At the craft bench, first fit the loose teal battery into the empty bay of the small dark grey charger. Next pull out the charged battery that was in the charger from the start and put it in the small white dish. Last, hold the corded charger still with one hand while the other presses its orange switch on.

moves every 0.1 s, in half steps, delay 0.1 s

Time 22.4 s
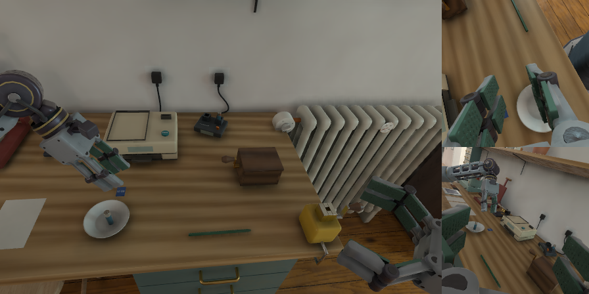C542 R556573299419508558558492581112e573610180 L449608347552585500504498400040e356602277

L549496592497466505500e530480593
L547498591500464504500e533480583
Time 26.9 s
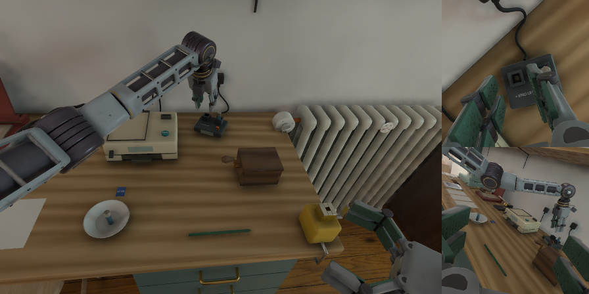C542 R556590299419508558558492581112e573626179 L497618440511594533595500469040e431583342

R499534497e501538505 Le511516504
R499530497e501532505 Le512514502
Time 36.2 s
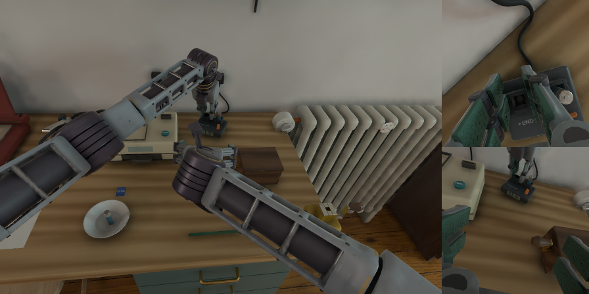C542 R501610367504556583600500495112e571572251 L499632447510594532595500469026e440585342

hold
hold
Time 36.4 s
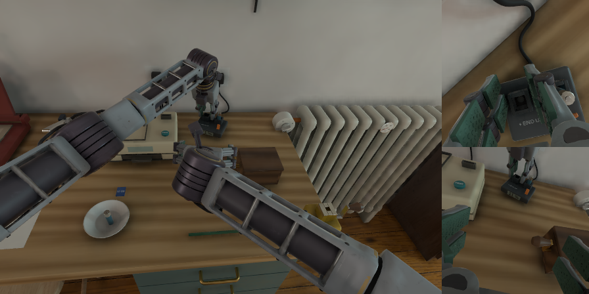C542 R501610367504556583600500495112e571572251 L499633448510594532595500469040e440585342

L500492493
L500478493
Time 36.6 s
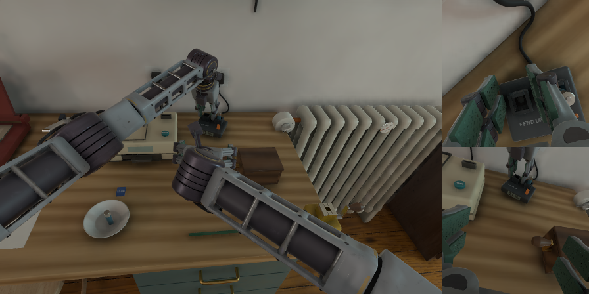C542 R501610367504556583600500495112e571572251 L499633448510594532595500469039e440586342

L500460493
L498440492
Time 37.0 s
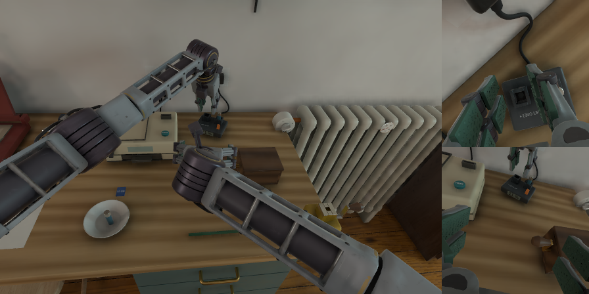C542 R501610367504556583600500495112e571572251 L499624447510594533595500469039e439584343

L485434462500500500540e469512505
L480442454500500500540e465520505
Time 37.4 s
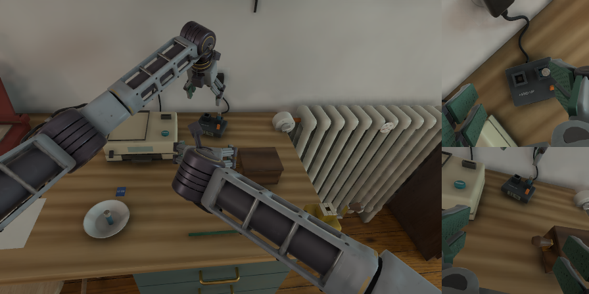C542 R501610367504556583600500495112e571572251 L496610440511594533595500469099e431586344

L479456451
L486470464497500501500
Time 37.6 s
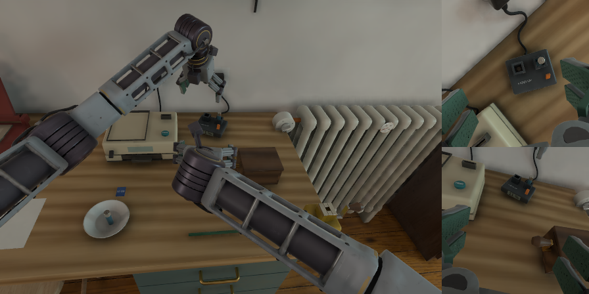C542 R501610367504556583600500495112e571572251 L493605434511593534595500469112e425588345

L495484481
hold
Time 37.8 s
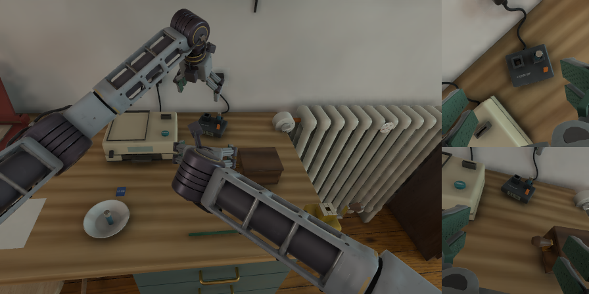C542 R501610367504556583600500495112e571572251 L492602431511594533595500469112e422589345

hold
L499496497
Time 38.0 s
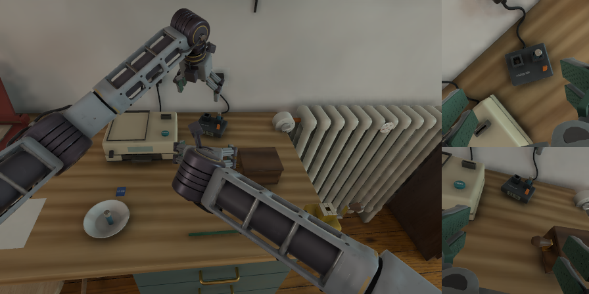C542 R501610367504556583600500495112e571572251 L492603431511594533595500469112e422589345

hold
hold
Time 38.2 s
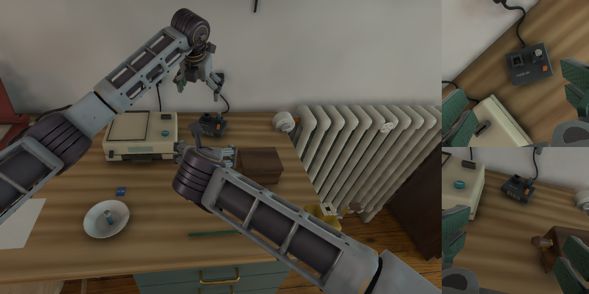C542 R501610367504556583600500495112e571572251 L492603431511594533595500469112e422589345

L499494497
hold
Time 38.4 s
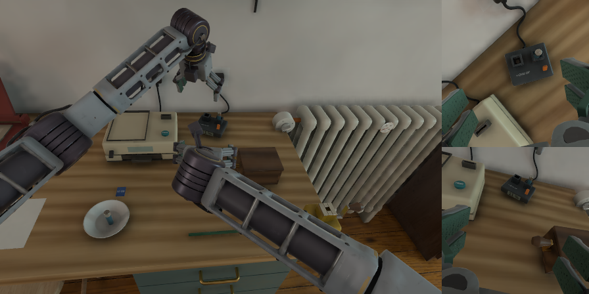C542 R501610367504556583600500495112e571572251 L492602431511594533595500469112e422589345

L500494496
hold
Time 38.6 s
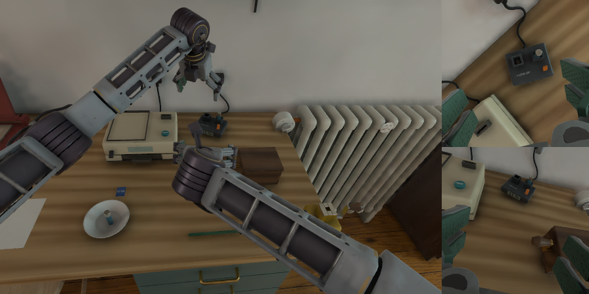C542 R501610367504556583600500495112e571572251 L492602431511594533595500469112e422589345

hold
hold
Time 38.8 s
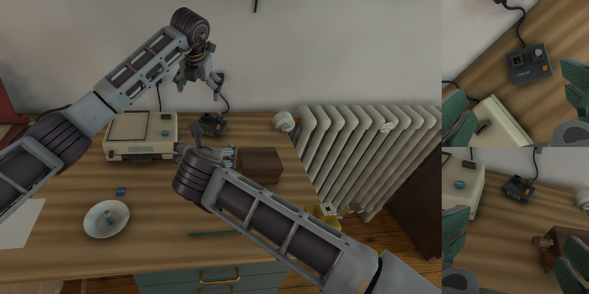C542 R501610367504556583600500495112e571572251 L492602431511594533595500469112e422589345

hold
hold
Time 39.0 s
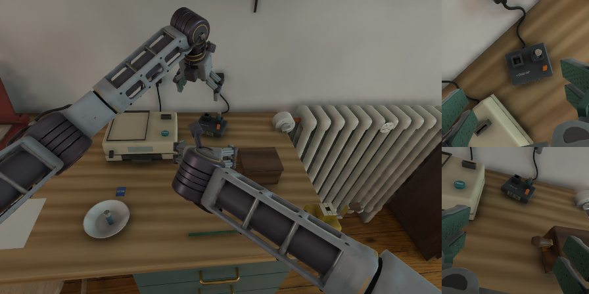C542 R501610367504556583600500495112e571572251 L492602431511594533595500469112e422589345

hold
hold
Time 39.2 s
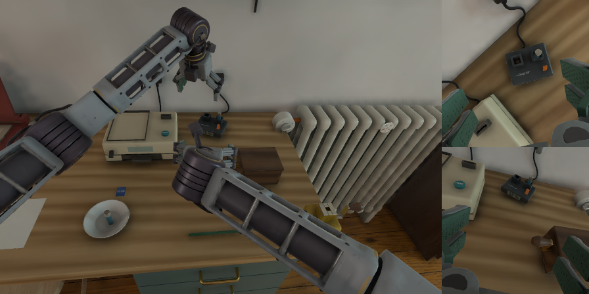C542 R501610367504556583600500495112e571572251 L492602431511594533595500469112e422589345

hold
hold
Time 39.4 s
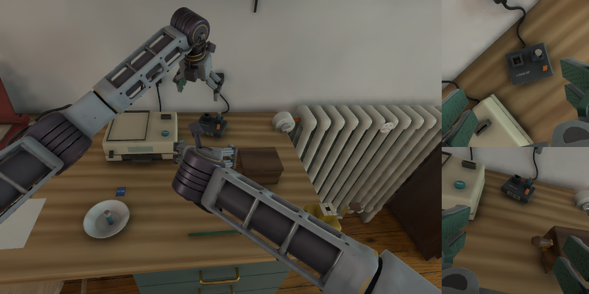C542 R501610367504556583600500495112e571572251 L492602431511594533595500469112e422589345

hold
hold
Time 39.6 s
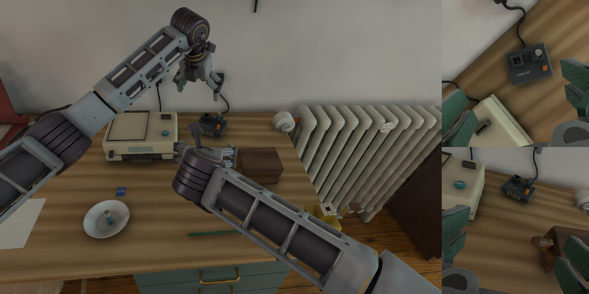C542 R501610367504556583600500495112e571572251 L492602431511594533595500469112e422589345

hold
hold
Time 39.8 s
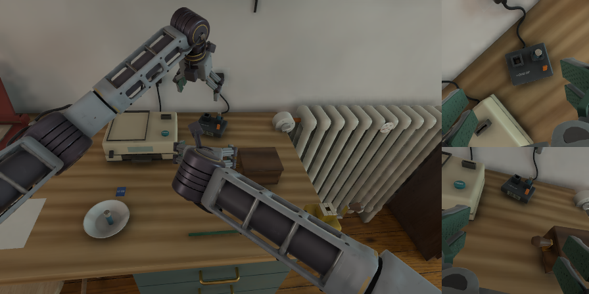C542 R501610367504556583600500495112e571572251 L492602431511594533595500469112e422589345

hold
hold
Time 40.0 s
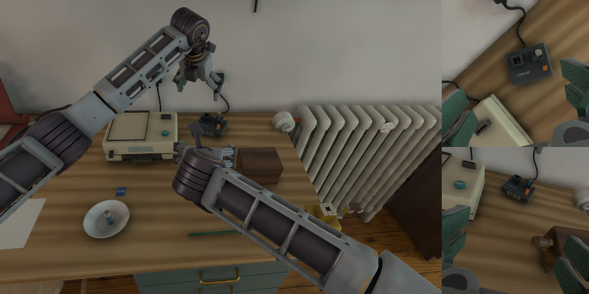C542 R501610367504556583600500495112e571572251 L492602431511594533595500469112e422589345

done
